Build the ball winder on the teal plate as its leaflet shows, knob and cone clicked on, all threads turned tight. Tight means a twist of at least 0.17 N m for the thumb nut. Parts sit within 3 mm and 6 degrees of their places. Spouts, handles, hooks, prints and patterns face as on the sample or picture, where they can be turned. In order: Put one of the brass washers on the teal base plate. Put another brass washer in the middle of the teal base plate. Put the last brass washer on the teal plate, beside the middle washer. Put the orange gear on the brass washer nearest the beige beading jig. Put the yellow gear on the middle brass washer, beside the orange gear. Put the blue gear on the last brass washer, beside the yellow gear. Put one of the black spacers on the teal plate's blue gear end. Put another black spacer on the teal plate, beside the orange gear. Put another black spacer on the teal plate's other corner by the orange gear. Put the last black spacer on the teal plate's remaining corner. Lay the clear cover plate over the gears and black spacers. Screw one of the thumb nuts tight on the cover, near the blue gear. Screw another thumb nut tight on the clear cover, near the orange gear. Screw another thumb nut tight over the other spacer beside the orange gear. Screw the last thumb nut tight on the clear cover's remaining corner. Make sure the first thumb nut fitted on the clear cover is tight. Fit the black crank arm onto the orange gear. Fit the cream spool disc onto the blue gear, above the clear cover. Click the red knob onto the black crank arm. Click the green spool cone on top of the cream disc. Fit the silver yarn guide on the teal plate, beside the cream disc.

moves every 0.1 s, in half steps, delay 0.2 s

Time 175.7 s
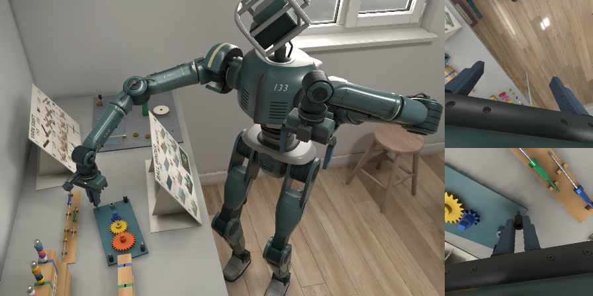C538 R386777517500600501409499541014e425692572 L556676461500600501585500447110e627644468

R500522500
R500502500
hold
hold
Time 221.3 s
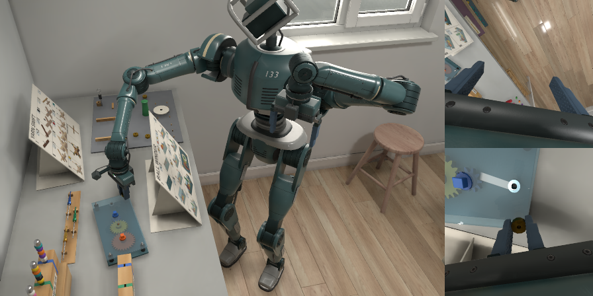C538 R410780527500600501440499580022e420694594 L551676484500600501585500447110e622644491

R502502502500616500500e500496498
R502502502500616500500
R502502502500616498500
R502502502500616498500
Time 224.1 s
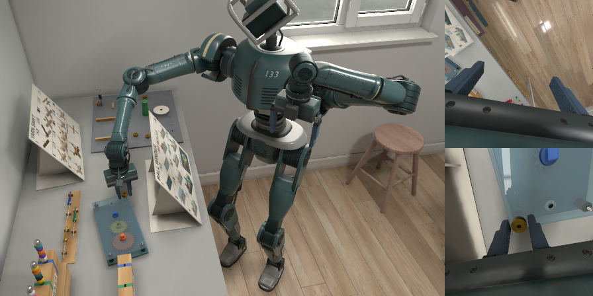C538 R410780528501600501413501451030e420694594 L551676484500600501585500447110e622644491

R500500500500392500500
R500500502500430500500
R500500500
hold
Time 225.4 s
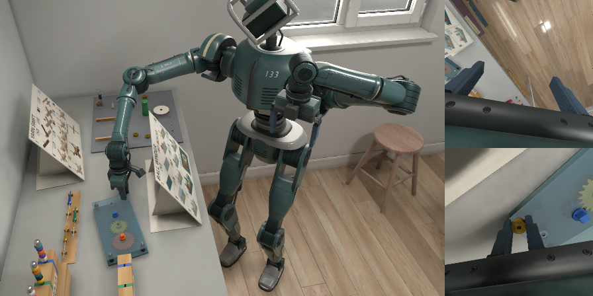C538 R410780527500600501489501401022e420693594 L551676484500600501585500447110e622644491

R498502502500616500500
R500502502500616500500
R501502504500618500500
R501502504500618500500
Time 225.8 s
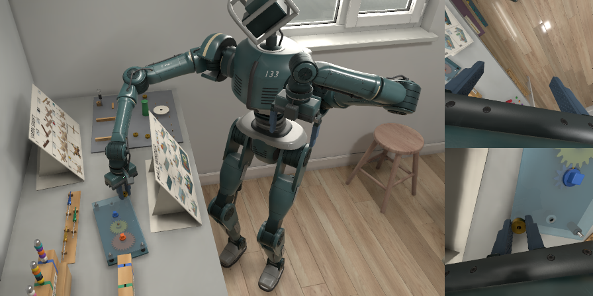C538 R410780527500600501426501433022e421693593 L551675484500600501585500447110e622644491

R501502504502618500500
R501502504502618500500e500496498
R501502504500618500500
R501502504500616500500
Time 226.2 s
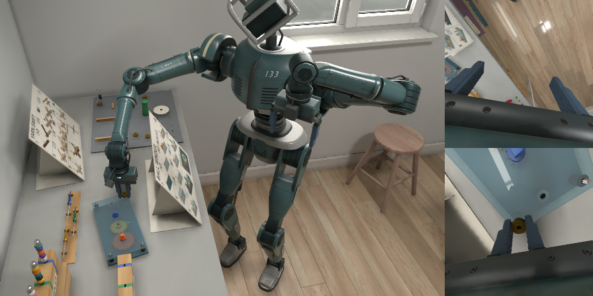C538 R410780527500600501400500510022e421694594 L551676484500600501585500447110e622644491

R503502504500616498500
R503502504500618498500
R503502504502618498500
R503502504502618498500
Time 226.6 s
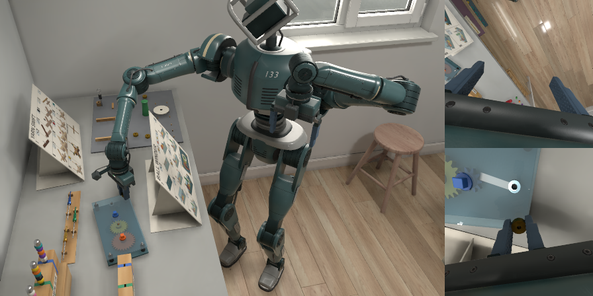C538 R410780527500600501440499580022e420694594 L551676484500600501585500447110e622645491

R502502502500618500500e500496498
R502502502500616500500
R502502502500616500500
R502502502500618500500
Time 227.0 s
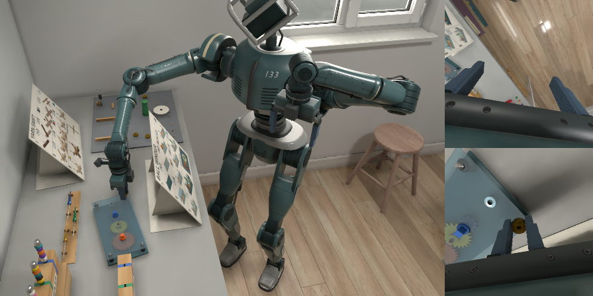C538 R410780527500600501519499598022e420694594 L551676484500600501585500447110e622644491

R502502502500610500510
R502502502500570500508
R502502500500528500500
hold
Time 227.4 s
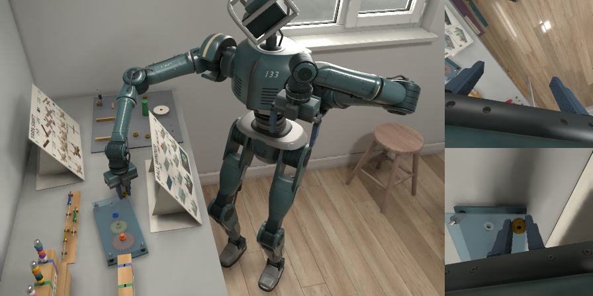C538 R410780528500600501585499553026e420694594 L551676484500600501585500447110e622644491

R502502498500492498500
R502502498500452498500
R500502498500410500500
R502502498500388500500
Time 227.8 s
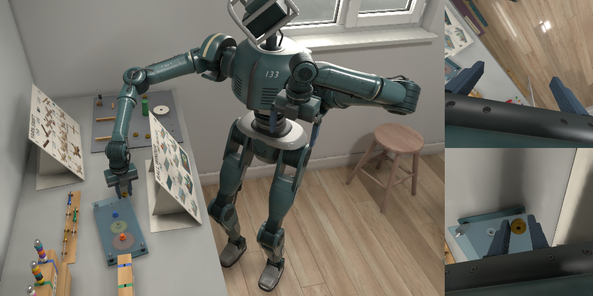C538 R410780528500600501590499544030e420694594 L551676484500600501585500447110e622644491

R502502498500384500500
R502502500500382498500e500494498
R502502500500384498500
R502502500500384500500
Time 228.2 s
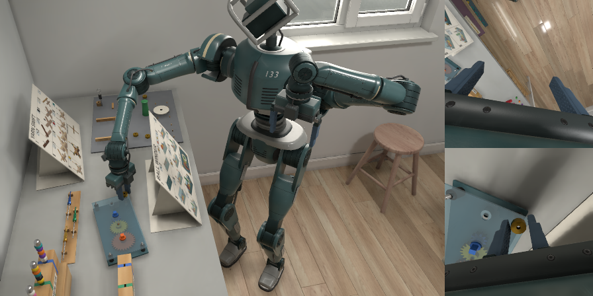C538 R410780528500600502540499592030e421694594 L551676484500600501585500447110e622644491

R502502500500384500500
R502502500500382500500
R498502500500384500500
R500502500500384500500
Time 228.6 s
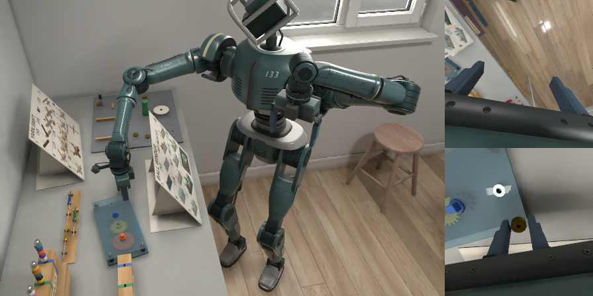C538 R410780528500600501459499591030e420694594 L551676484500600501585500448110e622645491

R498502500500384500500
R500502500500384500500
R500502500500384500500
R500502500500384500500e500494498
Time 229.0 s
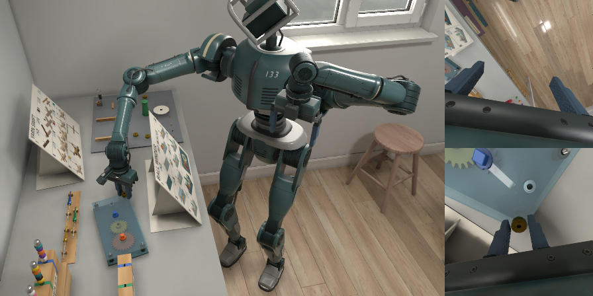C538 R410780528500600501405500531030e420694594 L551676484500600501585500447110e622644491

R498502500500384500500
R498502500500384500500
R500502500500384498500
R500502502500384500500
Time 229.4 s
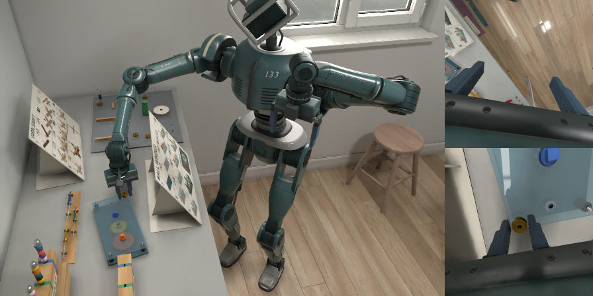C538 R410780528500600501413501451030e420693594 L551676484500600501585500447110e622645491

R500502500500392500500
R500502498500430500500
R496502501500472500500
R500502500
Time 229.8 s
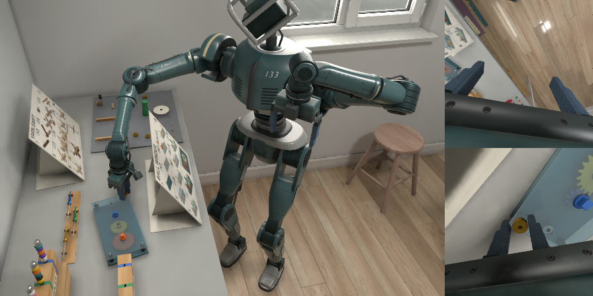C538 R411780528500600501476501403030e420693594 L551675484500600501585500447110e622645491

R500502500500500500471
hold
hold
hold
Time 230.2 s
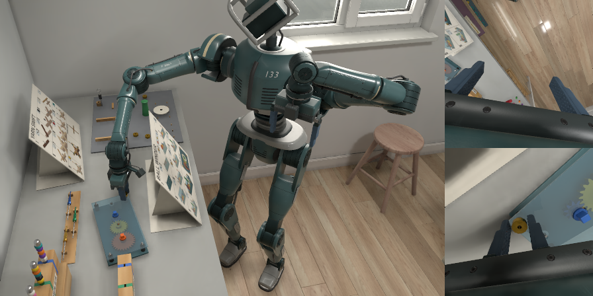C538 R410780528500600501488501401025e420694594 L551676484500600501585500447110e622645491

R500502502500508500500
R500502502500546500500
R500502502502590500500
R500502502502612500500e501496496
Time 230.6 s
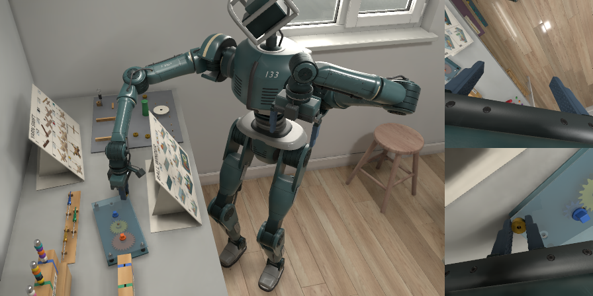C538 R410780527500600501487501401022e420694594 L551676484500600501585500447110e622645491

R500502502500616500500
R500502502500618500500
R501502504500618500500
R501502504500618500500
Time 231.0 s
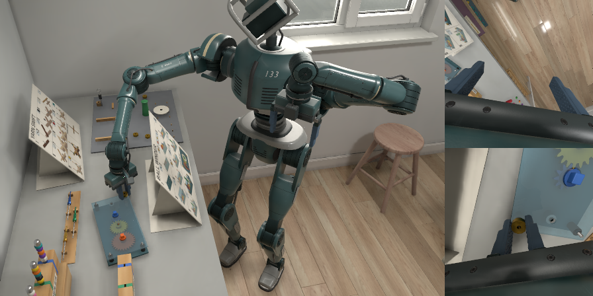C538 R410780527500600501426501433022e421693593 L551675484500600501585500447110e622644491

R501502504500618500500
R501502504500618500500
R501502504500612500500e499498496
R501502504500588500500
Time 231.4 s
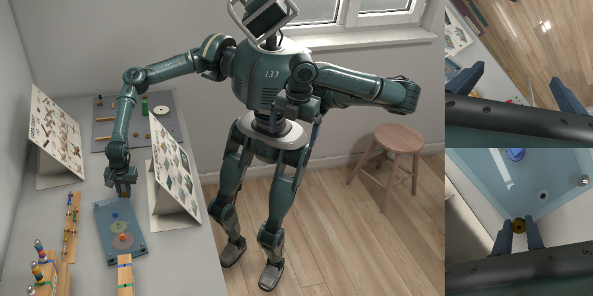C538 R410780527500600501400500510022e421694594 L551676484500600501585500447110e622644491

R503502504500560500500
R503502504500544500500
R503502504500540500500
R503502504500540500500
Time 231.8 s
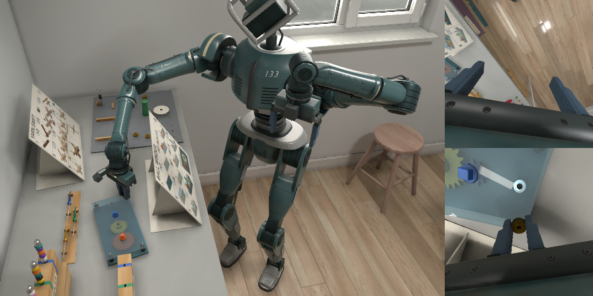C538 R410780527500600501425499566022e421693594 L551676484500600501585500447110e622644491

R503502504500540498500
R503502504500540500500
R503502504500540500500
R502502502500540500500
